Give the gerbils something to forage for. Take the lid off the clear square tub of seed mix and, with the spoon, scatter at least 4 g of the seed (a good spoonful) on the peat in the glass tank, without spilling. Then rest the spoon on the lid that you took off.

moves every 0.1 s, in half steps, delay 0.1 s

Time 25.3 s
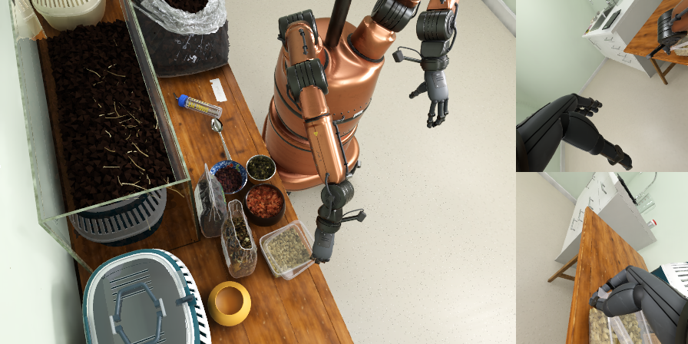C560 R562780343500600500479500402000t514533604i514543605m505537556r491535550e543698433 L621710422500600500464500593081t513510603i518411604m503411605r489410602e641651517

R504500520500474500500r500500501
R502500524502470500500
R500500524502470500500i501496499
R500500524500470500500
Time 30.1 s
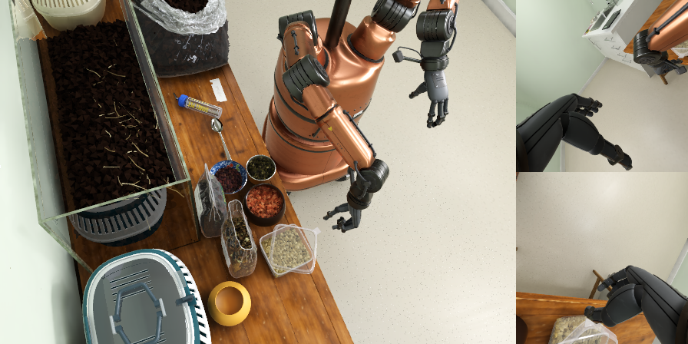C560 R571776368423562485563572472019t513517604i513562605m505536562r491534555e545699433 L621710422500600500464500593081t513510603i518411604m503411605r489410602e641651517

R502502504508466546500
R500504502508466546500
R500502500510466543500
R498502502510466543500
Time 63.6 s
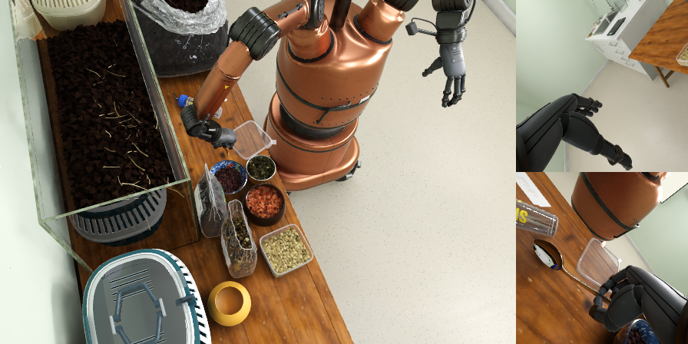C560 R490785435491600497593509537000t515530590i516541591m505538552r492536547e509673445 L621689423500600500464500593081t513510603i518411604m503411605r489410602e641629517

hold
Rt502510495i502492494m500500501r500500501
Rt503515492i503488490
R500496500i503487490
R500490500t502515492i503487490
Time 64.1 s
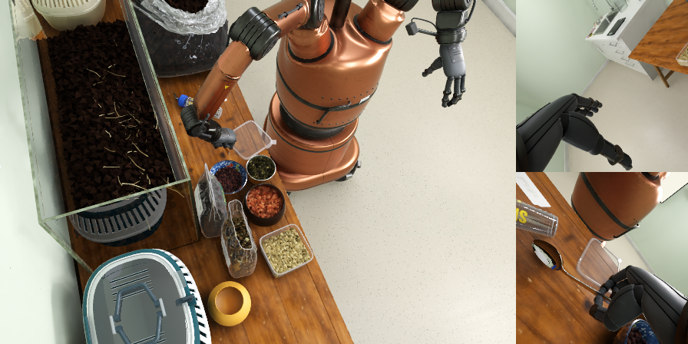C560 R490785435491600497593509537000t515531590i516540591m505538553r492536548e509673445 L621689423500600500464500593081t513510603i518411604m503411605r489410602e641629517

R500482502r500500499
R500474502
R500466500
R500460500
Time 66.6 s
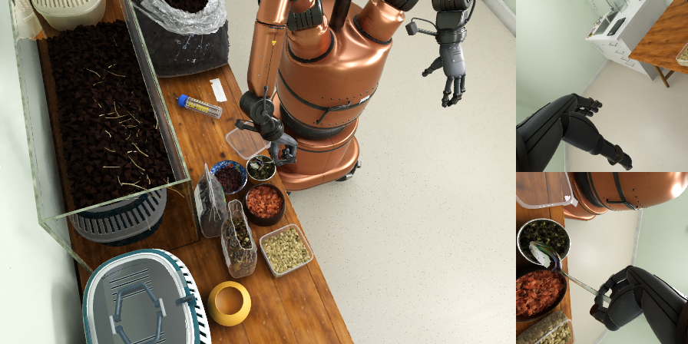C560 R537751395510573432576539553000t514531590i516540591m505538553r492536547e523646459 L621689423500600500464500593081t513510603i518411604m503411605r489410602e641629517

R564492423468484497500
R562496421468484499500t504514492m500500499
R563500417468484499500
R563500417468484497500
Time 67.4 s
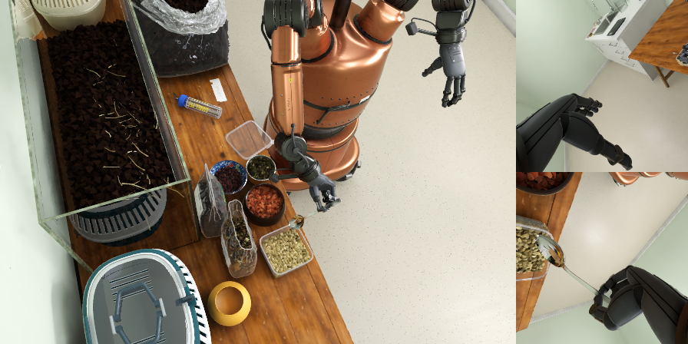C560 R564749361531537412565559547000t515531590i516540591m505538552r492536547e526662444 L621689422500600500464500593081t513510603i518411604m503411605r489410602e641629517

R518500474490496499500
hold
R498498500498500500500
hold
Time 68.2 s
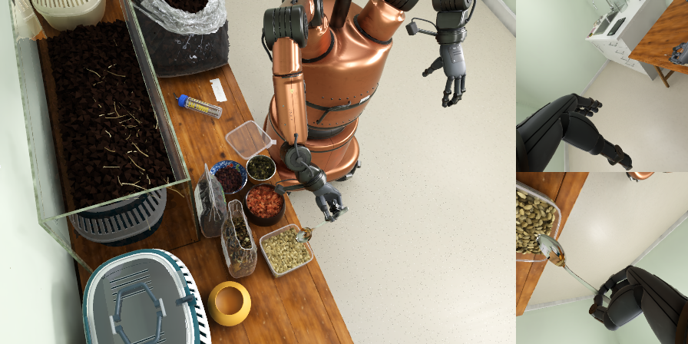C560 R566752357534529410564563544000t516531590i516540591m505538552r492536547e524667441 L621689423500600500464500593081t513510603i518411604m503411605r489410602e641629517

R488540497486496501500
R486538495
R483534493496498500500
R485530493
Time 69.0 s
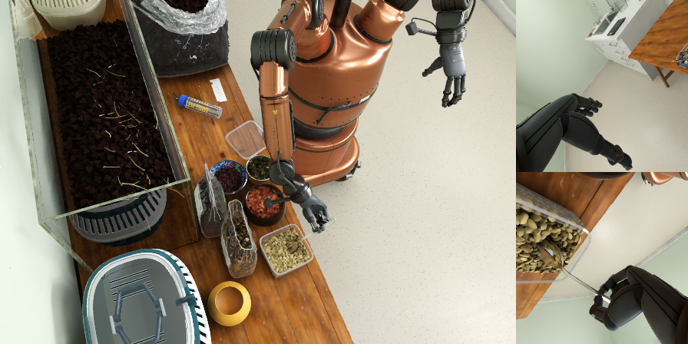C560 R560766355535523409563566541000t515531590i517540591m505538552r492536547e520680437 L621689423500600500464500593081t513510603i518411604m503411605r489410602e641629517

R496528498493500515500
R498526500491500517500
R500526502492500521500e490514499
R500524502490500521500e486514501
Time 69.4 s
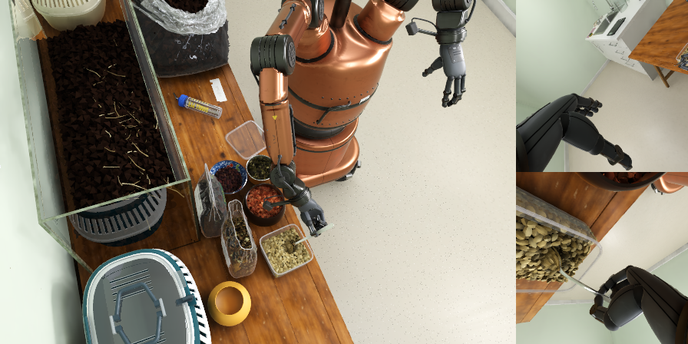C560 R559772354533522408554576537000t515531590i517540591m505538552r492536547e519683436 L621689423500600500464500593081t513510603i518411604m503411605r489410602e641629517

R502522500490500523500e484518501
R502518500490500523500e484518501
R504514504490500523500e504504498
R506514505490498523500
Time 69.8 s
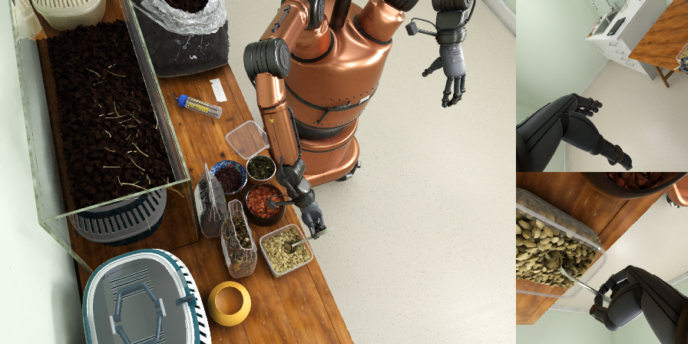C560 R560776354529520406540586531000t515531590i517540590m505538552r492536547e517686436 L621689423500600500464500593081t513510603i518411604m503411605r489410602e641629517

R508514503490498523500
R508510501490500521500
R504506502488500521500
R502506500488500523500
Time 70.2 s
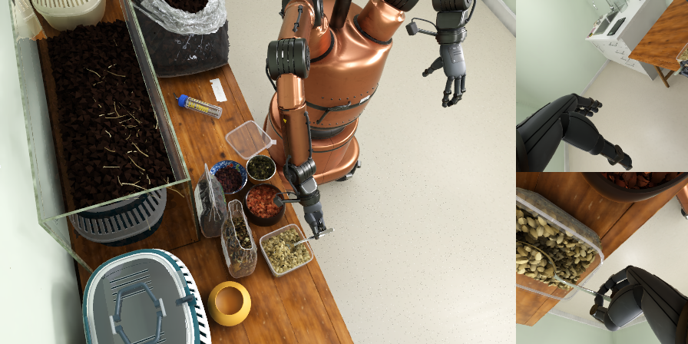C560 R561779355527517405525594524000t514531590i517540590m505538552r492536547e533681433 L621689423500600500464500593081t513510603i518411604m503411605r489410602e641629517

R504506500488502523500
R504504500486502523500e590498499
R504502502486500523500e595504502
R504500502486498523500e595510506
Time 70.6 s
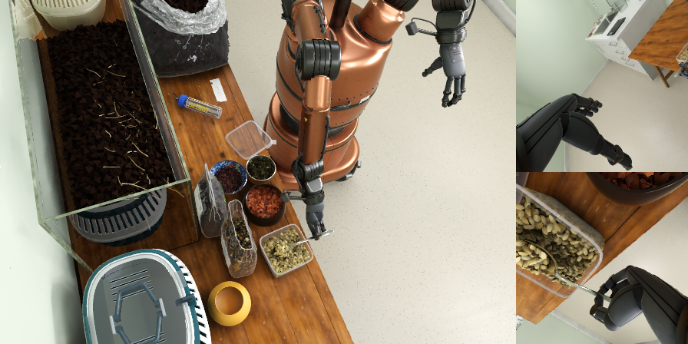C560 R561780355524513404507599515000t514531590i517540590m505538552r492536547e552680433 L621689423500600500464500593081t513510603i518411604m503411605r489410602e641629517

R502500500484498523500e597518510
R502500500482500526500
R502498500482500526500e592532519
R502490502484500525500e592532527
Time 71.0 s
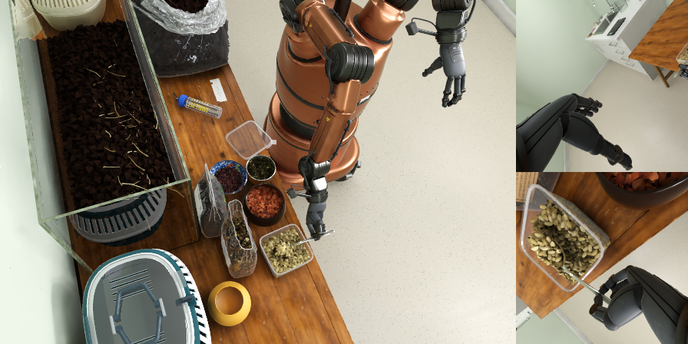C560 R561780355524505403488599503000t515531590i517540590m505538552r492536547e571685435 L621689422500600500464500593081t513510603i518411604m503411605r489410602e641629517

R504480502486500523500e585526531
R504476502490500519500e565516529
R502480502493500513500e544514520
R502488500495500506500e523506512
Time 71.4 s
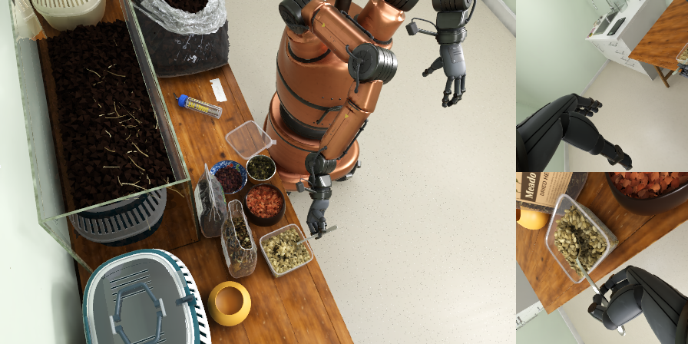C560 R561775355524501403474597495000t517531590i517540590m505538552r492536547e585689441 L621689423500600500464500593081t513510603i518411604m503411605r489410602e641629517

hold
hold
hold
hold
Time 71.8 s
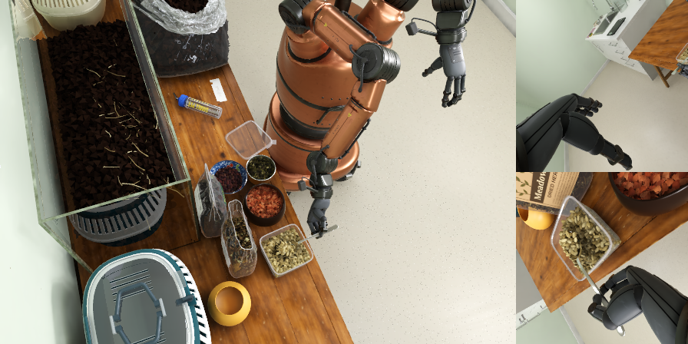C560 R562775355524500403473596494000t517531590i517540590m505538552r492536547e586690441 L621689423500600500464500593081t513510603i518411604m503411605r489410602e641629517

hold
hold
hold
hold
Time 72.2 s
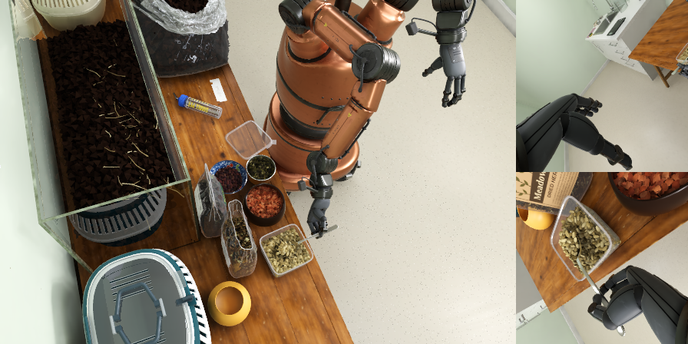C560 R562775355524500403473596494000t517531590i516540590m505538552r492536547e586690441 L621689423500600500464500593081t513510603i518411604m503411605r489410602e641629517

R500494500500502504500
R502488498499502508500e523504514
R504482498497504510500e534512519
R506476498497504512500e538508525
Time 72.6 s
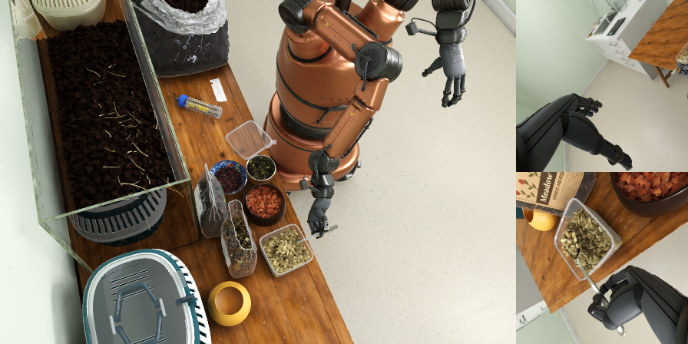C560 R562773355522501403469595493000t517531590i516540590m505538552r492536547e590691443 L621689423500600500464500593081t513510603i518411604m503411605r489410602e641629517

R506474496497504512500e536508525
R504474496497506512500e534512523
R504478496497506510500e530512522
R504484498497504508500t499515492i503487490e521510516
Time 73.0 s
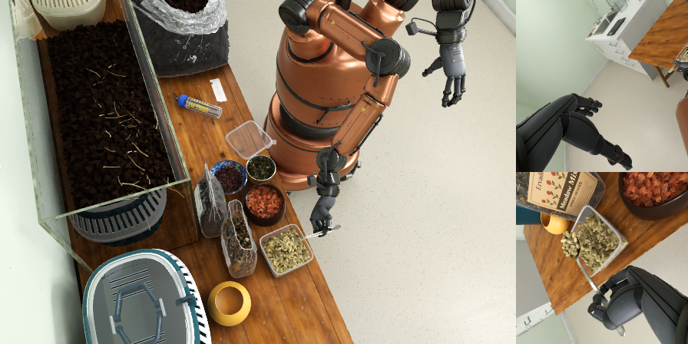C560 R563768354519500402461592493000t518531590i516540590m505538552r492536547e597693448 L621689423500600500464500593081t513510603i518411604m503411605r489410602e641629517

R504490498e513510509
R500496500e504502504
hold
hold
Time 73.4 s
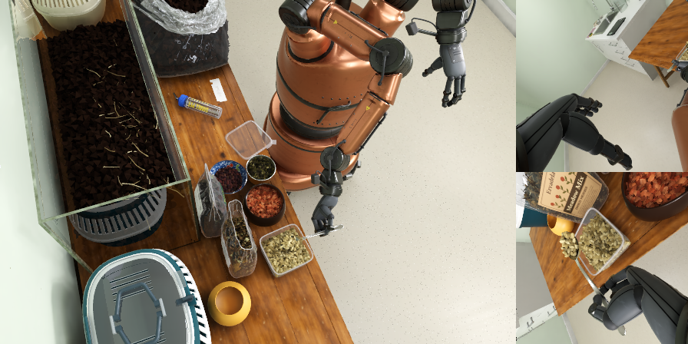C560 R563767354518500402459591492000t517531590i516540591m505538552r492536547e599693449 L621689423500600500464500593081t513510603i518411604m503411605r489410602e641629517

hold
hold
hold
hold
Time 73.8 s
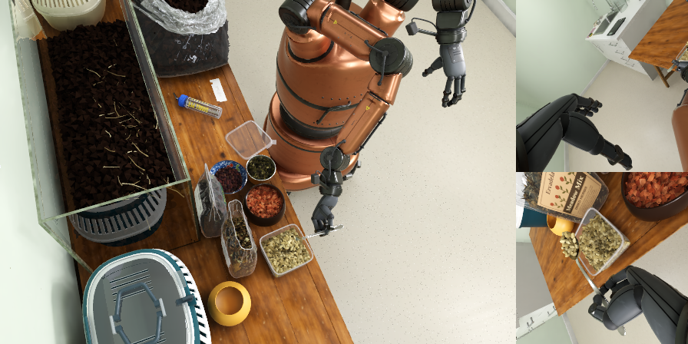C560 R563767354518500402459591492000t517531590i516540591m505538552r492536547e599693449 L621689423500600500464500593081t513510603i518411604m503411605r489410602e641629517

hold
hold
R500498500
R500494500 L500494500
R500484500e502486500 L500484500e500486500
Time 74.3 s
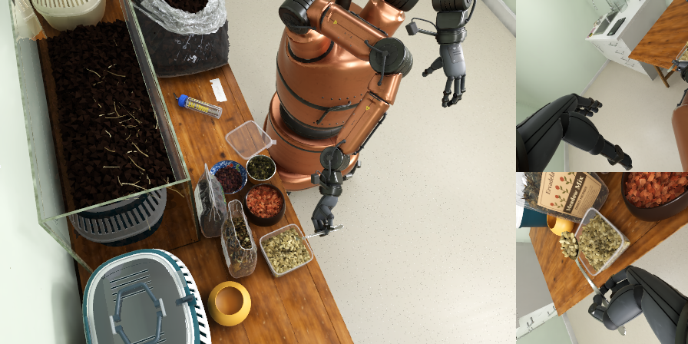C560 R563767354518500402459591492000t517531590i516540591m505538552r492536547e598693449 L621689422500600500464500593081t513510603i518411604m503411605r489410602e641629517

R500472500e502476500 L500472502e500472500
R500462500e502466500 L498464502e500462500
R500456502e500458500 L498456500e500460500
R500448502e500450502 L500448500e500458500
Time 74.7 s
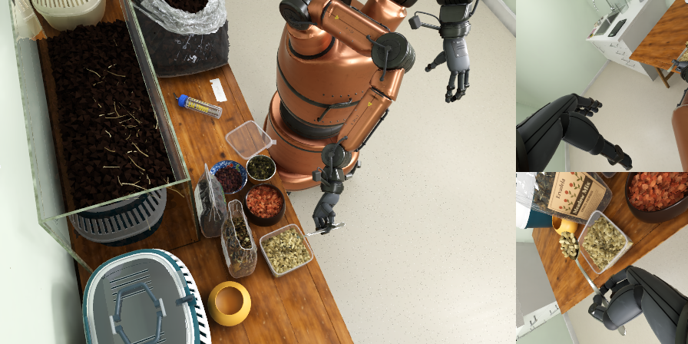C560 R563760353518500402459591492000t517531590i516540591m505538552r492536547e599685450 L621682423500600500464500593081t513510603i518411604m503411605r489410602e641622517

R500450500e500452502 L500450500e500458502
R500454500e500456500 L500454502e500458500
R500458500e500460500 L500458500e500458500
R500458500e500458500 L500458500e500458500
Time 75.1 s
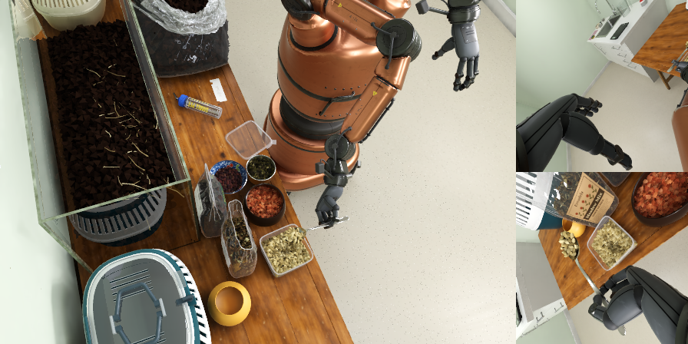C560 R563750353518500402459591492000t517531590i516540591m505538552r492536547e599676450 L621672423500600500464500593081t513510603i518411604m503411605r489410602e641613518

R500460502e500460500 L500460500e500458500
R500460502e500460500 L500460502e500458500
R500456500e500458500 L500456502e500458500
R500458500e500460500 L500458500e500460500
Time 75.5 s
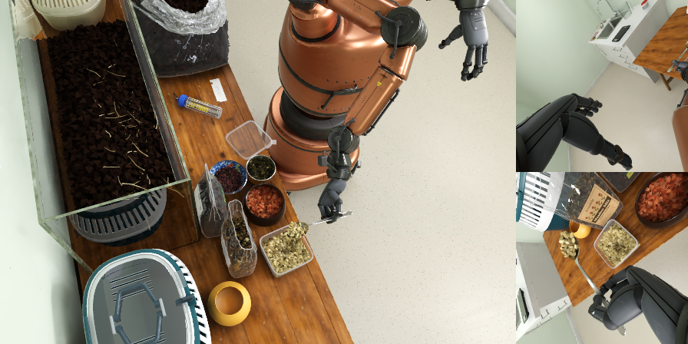C560 R563741354518500402459591492000t517531590i516540591m505538552r492536547e599666450 L621663423500600500464500593081t513510603i518411604m503411605r489410602e641604518

R498462500e500464500 L500462500e500460500
R498460500e500462500 L500460500e500460500
R500458500e500458500 L500458502e500460500
R500456502e500458500 L500458502e500460500
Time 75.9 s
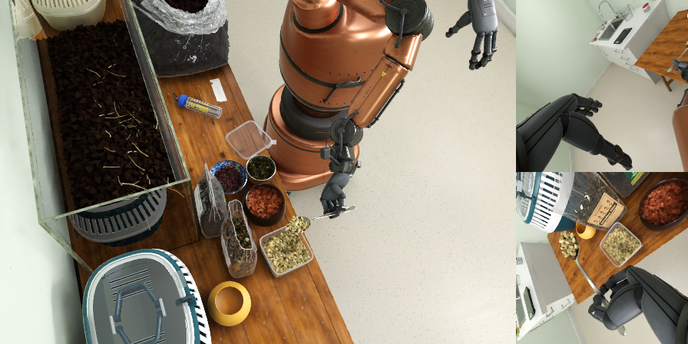C560 R563732353518500402459591492000t517531590i516540591m505538552r492536547e598658450 L621654422500600500464500593081t513510603i518411604m503411605r489410602e641595518

R500458502e500460500 L500458502e500458500
R500458500e500460500 L498458500e500458498
R500460500t499515491e500460500 L498460500e500458498
R500458500e500460500 L500460500e500458500
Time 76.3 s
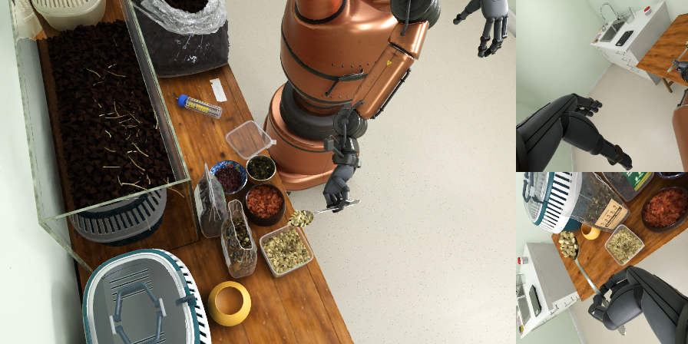C560 R563723354518500402459591492000t517531590i516540591m505538552r492536547e598649450 L621645423500600500464500593081t513510603i518411604m503411605r489410602e641586518

R500458502e500460500 L500458502e500460500
R500460502e500462500 L500460502e500460500
R500468500e502470498 L500468500e500460498
R500480500e502480498 L500480500e500468498
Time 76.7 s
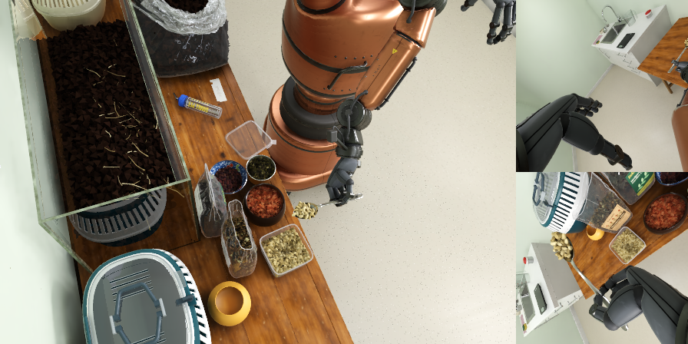C560 R563715354518500402459591492000t515531590i516540591m505538552r492536547e599641450 L621637423500600500464500593081t513510603i518411604m503411605r489410602e641577517

R500490500
hold
hold
hold
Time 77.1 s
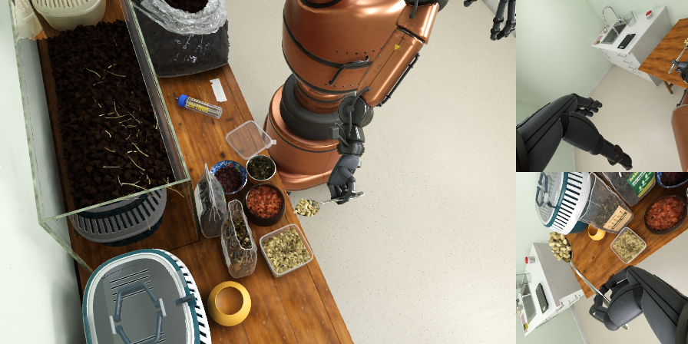C560 R563713354518500402459591492000t515531590i516540591m505538552r492536547e599640450 L621636422500600500464500593081t513510603i518411604m503411605r489410602e641576517

hold
hold
hold
hold
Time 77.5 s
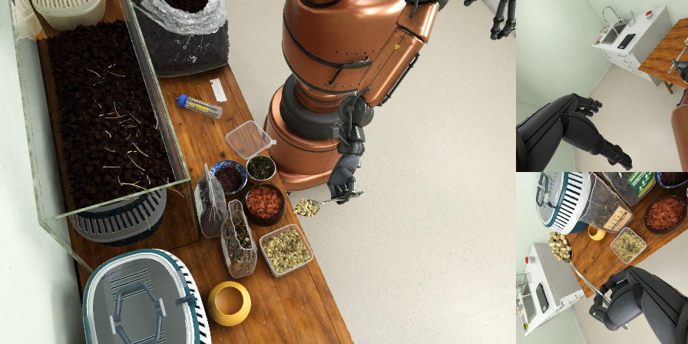C560 R563713354518500402459591492000t515531590i516540591m505538552r492536547e599640450 L621635423500600500464500593081t513510603i518411604m503411605r489410602e641576517

hold
R484488503500502500500e502494504
R468472507500504500500e502490504 L500498500
R451456510500508500500e492468501
